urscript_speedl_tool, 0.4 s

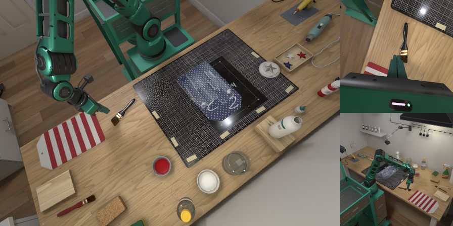R -377 702 307, 12 99 12, 73 -1 -68, 1. Camera 775, -9 92 37, 100 9 0

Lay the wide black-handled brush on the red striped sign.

speedl(in_tool([0.023, 0.009, 0.011, 0.00, -0.04, -0.02]), a=5)
rq_move(174)
